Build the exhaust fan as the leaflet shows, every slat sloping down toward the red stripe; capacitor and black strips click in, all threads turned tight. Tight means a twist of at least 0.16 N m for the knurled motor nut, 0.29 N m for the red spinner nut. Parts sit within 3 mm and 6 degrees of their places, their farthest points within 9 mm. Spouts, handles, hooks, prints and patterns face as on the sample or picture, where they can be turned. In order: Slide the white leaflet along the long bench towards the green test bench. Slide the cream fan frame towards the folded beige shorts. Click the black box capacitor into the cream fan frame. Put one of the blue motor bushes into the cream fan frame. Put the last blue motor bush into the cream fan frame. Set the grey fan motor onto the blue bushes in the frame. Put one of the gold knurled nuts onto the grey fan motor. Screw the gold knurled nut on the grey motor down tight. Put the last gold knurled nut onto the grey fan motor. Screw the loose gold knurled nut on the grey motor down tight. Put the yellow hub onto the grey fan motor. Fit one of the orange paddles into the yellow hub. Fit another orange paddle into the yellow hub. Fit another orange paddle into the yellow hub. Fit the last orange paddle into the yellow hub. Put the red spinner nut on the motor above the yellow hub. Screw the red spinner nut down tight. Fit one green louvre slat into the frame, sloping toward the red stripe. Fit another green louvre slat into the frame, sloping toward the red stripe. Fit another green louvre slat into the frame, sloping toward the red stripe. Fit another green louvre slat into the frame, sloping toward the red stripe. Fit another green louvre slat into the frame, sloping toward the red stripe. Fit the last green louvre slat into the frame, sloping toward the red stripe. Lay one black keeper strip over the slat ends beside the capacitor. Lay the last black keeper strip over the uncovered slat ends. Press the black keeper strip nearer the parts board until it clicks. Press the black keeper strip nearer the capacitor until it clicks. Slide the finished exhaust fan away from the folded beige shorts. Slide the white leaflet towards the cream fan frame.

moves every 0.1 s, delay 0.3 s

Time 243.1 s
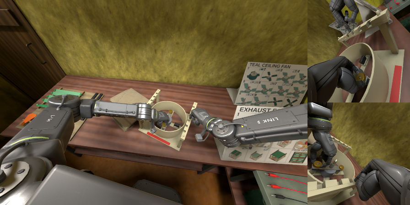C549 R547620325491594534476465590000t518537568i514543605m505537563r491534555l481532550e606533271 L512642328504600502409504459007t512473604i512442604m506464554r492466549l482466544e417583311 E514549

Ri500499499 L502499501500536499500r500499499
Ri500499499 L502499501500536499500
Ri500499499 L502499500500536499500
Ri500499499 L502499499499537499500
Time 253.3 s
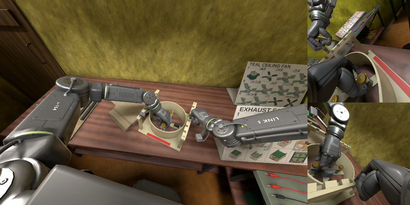C549 R546620324491594534476465590000t518537568i514543605m505537563r491534555l481532550e605533271 L512641328503600499407503537021t513484604i513438605m505463561r492466553l482467547e426568319 E514549

Ri500501500 L501500498500451499500
L501500502501442499500
L501500505502434498500
L501499505502437498500t500495500i500503501
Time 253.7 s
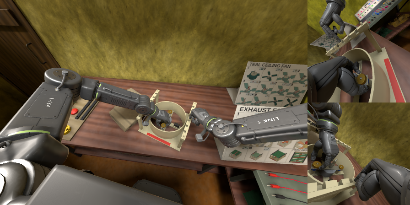C549 R546620324491594534476465590000t518537568i514544605m505537563r491534555l481532550e605533271 L512641327503600500401503490020t513483605i513438605m505464562r492466555l483467550e422563319 E514549

L501499503502455498500t500494500e516531494
Ri500501499 Li500504500
Ri500500499 Lt500495500i500506500
Lt499500500i500506500
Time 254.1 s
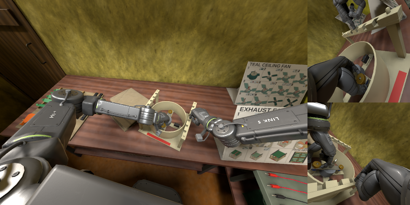C549 R546620324491594534476465590000t518537568i514544606m505537563r491534555l481532550e606533271 L513641327503600502427503432018t513482605i513439605m505464562r492466555l483467550e421581314 E514549

Ri500500499 Lt500495499i500504499
Ri500500499 Lt502476491i503522491m500500499r500500499l500500499
Ri500500499 Lt505461480i506536480m500500497r500500497l500500498
Ri500499499 L500500500500501500500t507456472i509541472
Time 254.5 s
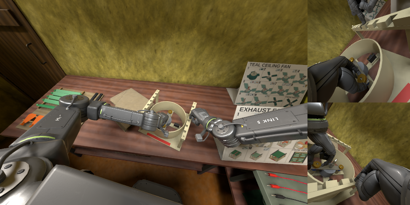C549 R546620325491594534476465590000t518537568i514544606m505537563r491534555l481532550e605533271 L513641327503600504443505418013t512479605i513443606m505464562r492466555l483467550e423585313 E514549

Ri500499499 L500500501500509500500t508457473m500500497l500500498
Ri500499499 L500500501500520500500t509457473i509542472m500500497r499500498l500500498
Ri500499499 L500500501500530500500r499500498
L501500501500535500500m500500497r500500498l500500498
Ri500498499 L501500500500536500500t506459474i510543472r500500498e492472507
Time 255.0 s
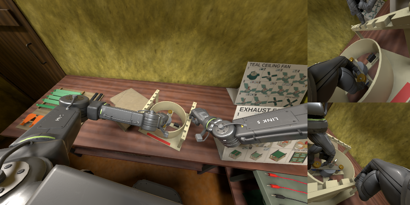C549 R546620325491594534476465590000t518537568i514544606m505537563r491534555l481532550e605533271 L513641327503600504441505419008t511474604i513444605m505463559r492466553l482467548e423585313 E514549

R501509499 L502499500500537500500
L503499499500537499500t501461475i510543471m500500498r500499498l500499498
R500508499i500499499 L503499498499537499500
L503499497499537499500
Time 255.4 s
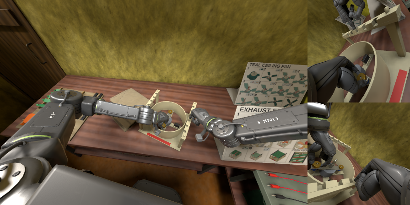C549 R547620325491594534476465590000t518537568i514544605m505537563r491534555l481532550e606533271 L512642327504600503420505440007t517473604i512443605m506463556r492466550l482467546e419578314 E514549

R500508498 L503499499500536499500t496463477i510544471m500499499r500499499l500499499e521464513
Ri500501500 L503499499501530499500
Ri500502500 L503498499501523499500t494463477
Ri500502500 L501500498500492500500e498504499
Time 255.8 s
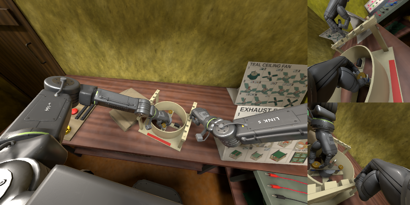C549 R547619324491594534476465590000t518537568i514541605m505537563r491534555l481532550e606533270 L512641327504600500402504482005t521471603i512443604m506463553r492465548l482466544e421566318 E514549

Ri499502500 L500500497t489464477i509544470r500499499
Ri499503500 L501499497499485500500
hold
R500508500 Lt489465477i509546469
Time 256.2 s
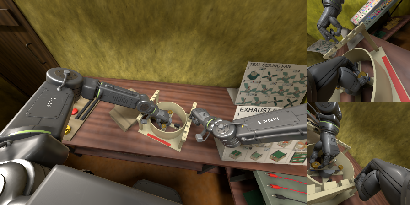C549 R547620324491594534476465590000t518537568i514541605m505537563r491534555l481532550e606533270 L512642328504600500400504506004t526470602i512443604m506462553r492465548l482465543e424562319 E514549

L502500499t496481492i505527490
Ri499503500 Lt501500500i500501500
Lt501500500i500499500
Ri499504500 Lt499500499i500497500
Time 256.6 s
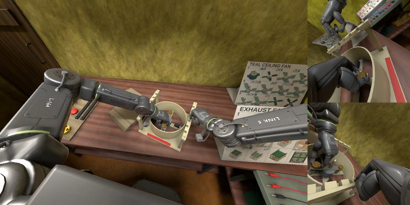C549 R547619324491594534476465590000t518537568i514542605m505537563r491534555l481532550e606533270 L512641328504600500400504492005t523470603i512442604m506462553r492464547l482465543e423562319 E514549

Lt498500499i500497500
Lt499501500i500497500
Ri499504500 L500500500t495511501i500493500m500501504r500501503l500501502
Lt490514501i500495500m500501506l501502503
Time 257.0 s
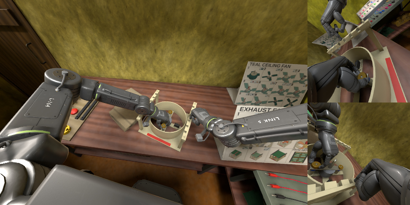C549 R546619324491594534476465590000t518537568i514542605m505537563r491534555l481532550e605533270 L512641327504600500400504492009t525473603i512441605m506462553r492464547l482465543e423562319 E514549

Lt491510501m500501506r500502506l501502505
Lt494503500i500501500m500500505r500500503l500500503
Li501502500m500500504r500500503l500500503
Lt499499500
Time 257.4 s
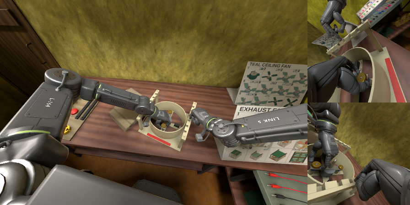C549 R546620324491594534476465590000t518537568i514543605m505537563r491534555l481532550e605533271 L512641327504600500400504493020t519482604i512435605m506463556r492465549l482466545e423562319 E514549

R500507500 L500499500r500500502
R500500500e502502499 L500493500l500500501
R501490500e506498492 L499485500t499500500
R502477499i500502500 L496478499r500501501
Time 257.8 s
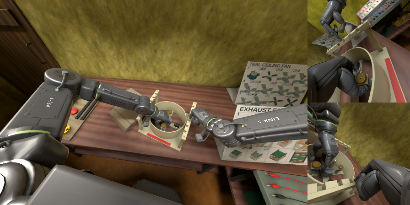C549 R546620324491594534476465590000t518537568i514543605m505537563r491534555l481532550e605533271 L512641327504600500400504493023t513485604i513436605m506464562r492465553l482467549e423562319 E514549

R505465496500499500500 L491473498
R511459489499496501500i500499500 L483465497
R520460483498493502500i500499500 L477459497
R533460476497489503500i500499500 L475456497
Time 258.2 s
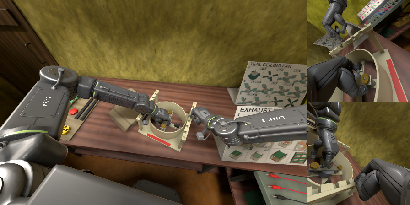C549 R547617324491594533476466591000t518537568i514542605m505537563r491534555l481532550e606532267 L512638327504600500400504493023t513485604i513436605m506464562r492465555l482467550e421560318 E514549

R542461470495486504500 L476458498
R548460466495484504500 L480466498
R548461464494484505500 L485475498
R543464467495485504500 L491486498
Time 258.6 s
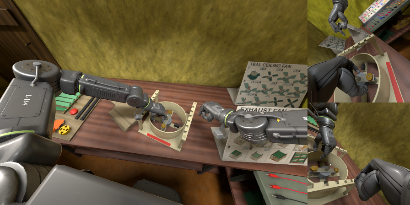C549 R552605320488594530471467590000t518537568i514541605m505537563r491534555l481532550e613523253 L506626327505600500400505493023t513485604i513436605m506464562r492466555l482467550e413553315 E514549

R537470472495487503500
R529477479496490502500e496492465 L498498500
R521484485496493501500e496495478
R513491491
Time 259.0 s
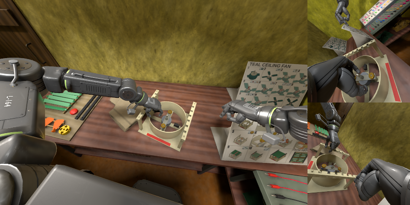C549 R569591308478595522455470585000t518537568i514540605m505537563r491534555l481532550e617517226 L500616327504600500400504493023t513485604i513436605m506464562r492466555l482467550e406549311 E514549

hold
hold
hold
hold
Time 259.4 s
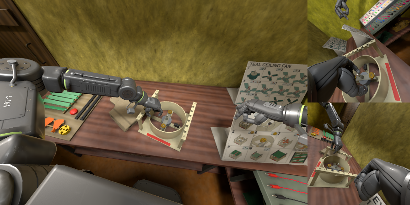C549 R575586303475595516450473582000t518537568i514540605m505537563r491534555l481532550e616515216 L499616327504600500400504493023t513485604i513436605m506464562r492466555l482467550e406549311 E514549

hold
hold
R500500500 L499499499
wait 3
R500499499
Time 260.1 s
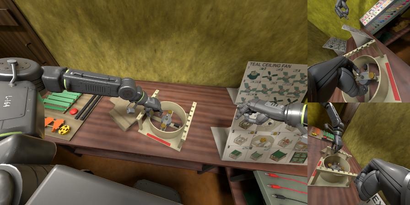C549 R576586303475596516449473582000t518537568i514540605m505537563r491534555l481532550e616514216 L499616327504600500400504493023t513485604i513436605m506464562r492466555l482467550e406549310 E514549

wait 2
B496500504
B483499515
B468498530
B457498540
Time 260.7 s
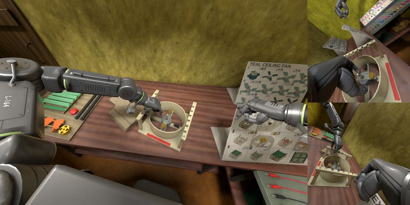C549 R576586303475596516449473582000t518537568i514540605m505537563r491534555l481532550e616514216 L499616327504600500400504493023t513485604i513436605m506464562r492466555l482467550e406549310 E514549

B455498541
B462498533
B478499519
hold
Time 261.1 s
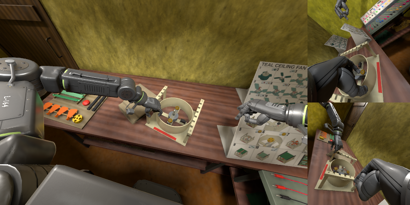C549 R576586302475595516449473582000t518537568i514540605m505537563r491534555l481532550e616514215 L499615326504600500400504493023t513485604i513436605m506464562r492466555l482467550e407548313 E514549

hold
hold
hold
hold
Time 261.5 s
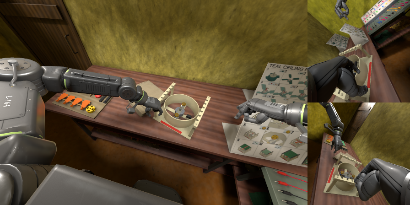C548 R576586304475596516449473582000t518537568i514540605m505537563r491534555l481532550e616515218 L500615328504600500400504493023t513485604i513436605m506464562r492466555l482467550e406549312 E514549

hold
hold
hold
hold
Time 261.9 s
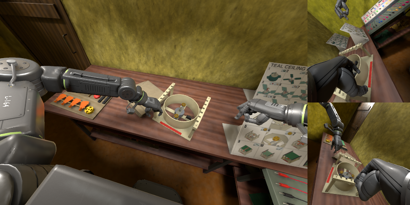C549 R576586303475596516449473582000t518537568i514540605m505537563r491534555l481532550e616514215 L499616326504600500400504493023t513485604i513436605m506464562r492466555l482467550e406549310 E514549

hold
hold
L492501500500498500500t500505500i500496500
L483503504500495500500t500510500i500490500
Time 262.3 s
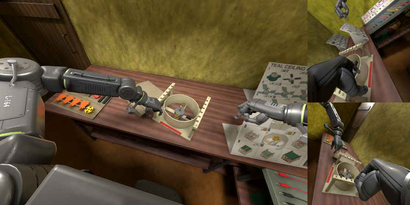C549 R576586303475596516449473582000t518537568i514540605m505537563r491534555l481532550e616514216 L499616327504600500400504493023t513485604i513436605m506464562r492466555l482467550e406549310 E514549

L468506509500490500500t500514500i499486500
L454509513500485500500
L442511517500481501500i500495500
L434513519500479501500
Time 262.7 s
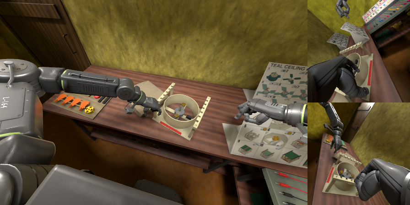C549 R576586303475596516449473582000t518537568i514540605m505537563r491534555l481532550e616514216 L498616327504600500401504491029t512489604i513432605m506464562r492466555l482467550e404549310 E514549

L430513520500477501500e463508457
L429514521500477501500
L428514521500477501500
L428514521500477502500
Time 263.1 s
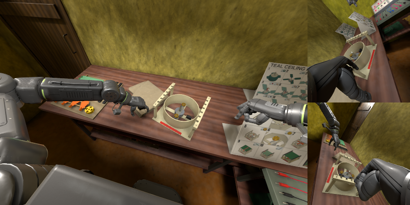C549 R576586303475595516449473582000t518537568i514540605m505537563r491534555l481532550e616514216 L478620333504600501405504469045t512500604i513421605m506464562r492466555l482467550e392552299 E514549

L428514520500477502500
L428514521500476502500
L428514521499476501500
L428513521499476501500
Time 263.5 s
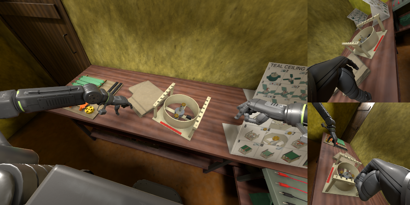C549 R576586303475596516449473582000t518537568i514540605m505537563r491534555l481532550e616515216 L455625341503600501416503446045t512500604i513421605m506464562r492466555l482467550e382555285 E514549

L429513521500477501500
L429513522500477501500
L429514522500477501500
L429513522500477501500
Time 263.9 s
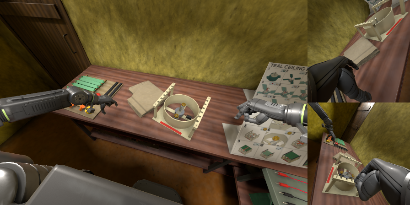C549 R576586303475596516449473582000t518537568i514540605m505537563r491534555l481532550e616515216 L432629348502600501433502425045t512500604i513421605m506464562r492466555l482467550e377557275 E514549

L430513521500477502500
L434512520500478502500
L443513518500481501500
L454513515500485501500
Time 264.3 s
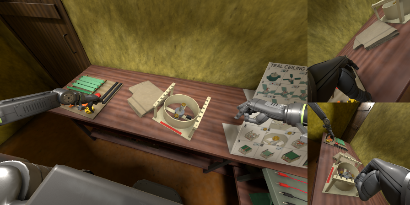C549 R576586303475596516449473582000t518537568i514540605m505537563r491534555l481532550e616515216 L412634354502600500452501412045t512500604i513421605m506464562r492466555l482467550e376558271 E514549

L469514510500490501500
L483514506501494501500
L493510503
hold
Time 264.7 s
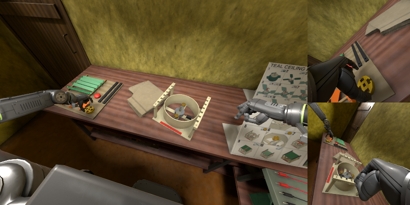C549 R576586303475596516449473582000t518537568i514540605m505537563r491534555l481532550e616515216 L391639361501600500474500403045t512500604i513421605m506464562r492466555l482467550e377558274 E514549

L500501499
hold
hold
hold
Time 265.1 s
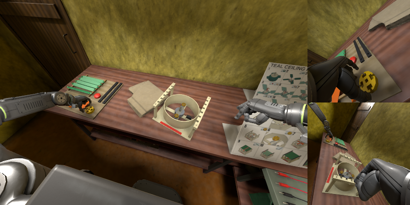C549 R576586303475596516449473582000t518537568i514540605m505537563r491534555l481532550e616514216 L388642362500600500477500403045t512500604i513421605m506464562r492466555l482467550e378559276 E514549

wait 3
L502498499
hold
hold
L501499499
hold
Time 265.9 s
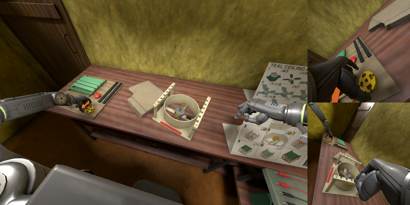C549 R576586303475596516449473582000t518537568i514540605m505537563r491534555l481532550e616514216 L388642362500600501477501403045t512500604i513421605m506464562r492466555l482467550e378559276 E514549

hold
L501505500499500500500
L501510500
L501515500
L500516500
L500515499
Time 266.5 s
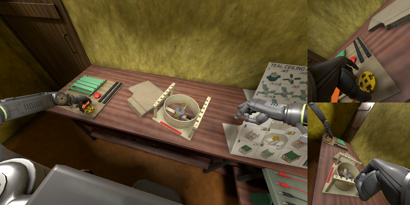C549 R576586303475596516449473582000t518537568i514540605m505537563r491534555l481532550e616514216 L388643362500600500477500403045t512500604i513421605m506464562r492466555l482467550e378559276 E514549

L500513499t500496500i500505500
L500508499500501500500t500494500i500507500
Li500507500
Lt500495500i500506500
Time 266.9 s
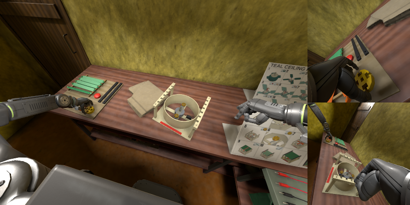C549 R576586303475596516449473582000t518537568i514540605m505537563r491534555l481532550e616514216 L388648362500600500477500403045t512500604i513422605m506464562r492466555l482467550e379560279 E514549

Lt500496500i500506500
Lt500500501i500501500
Lt500494500i500506500
Lt501488499i501512499m500500498r500500498l500500498
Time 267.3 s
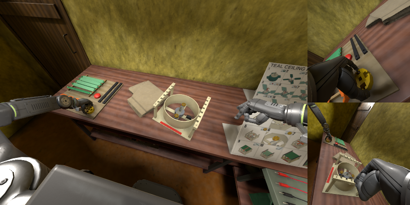C549 R576586303475596516449473582000t518537568i514540605m505537563r491534555l481532550e616514216 L388650362500600499477499403035t512494604i513430605m506464562r492466555l482467550e380561281 E514549

Lt501483499i501516499m500500497l501500498
Lt501485499r500500497
Lt501484499i502517498m500500497l501500498
L501496499r500500498
L501490499m500500497r500500498l500500498
L505484499
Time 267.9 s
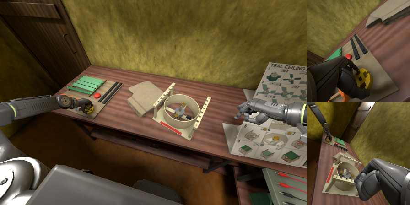C549 R576586303475596516449473582000t518537568i514540605m505537563r491534555l481532550e616514216 L388649362500600499477499403032t512493604i512432605m506464560r492466553l482467548e380561281 E514549

L511481499m500500497r499500498l500500498
L523481498500501500500
L535481497500502500500m500500498r500500498l500499498
L549479497500503500500
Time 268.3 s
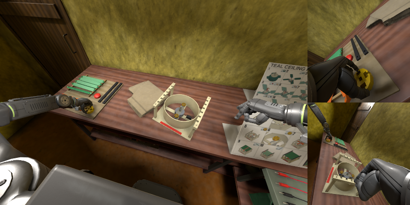C549 R576586303475596516449473582000t518537568i514540605m505537563r491534555l481532550e616514216 L389647362500600499477500403032t512493605i513432606m506464556r492466551l482467546e379560279 E514549

L561477497500504500500
L568474497501504500500m500499499r500499499l500499499
L572474496500504499500
L574473496501504499500e507495517
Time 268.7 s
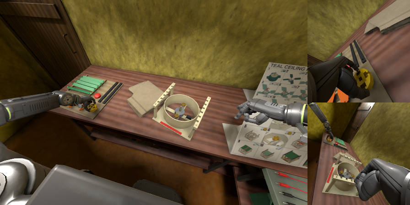C549 R576586303475596516449473582000t518537568i514540605m505537563r491534555l481532550e616514216 L398641362500600499475499403032t512493605i513432606m506463554r492466548l482466544e378559277 E514549

L574474496500504499500e511493524
L574474496500504500500r499499499
L573474495500504500500
L574473495500504500500
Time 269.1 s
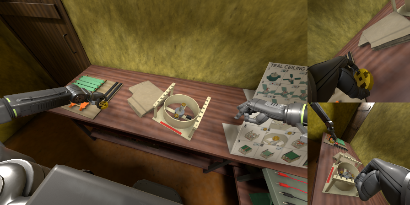C549 R576586303475596516449473582000t518537568i514540605m505537563r491534555l481532550e616514216 L418634361500600499471499404033t512493605i513432606m506463553r492466548l482465543e379558280 E514549

L573473495500504499500
L574474496500505499500e532489539
L574474496500505500500
L574474496500505500500
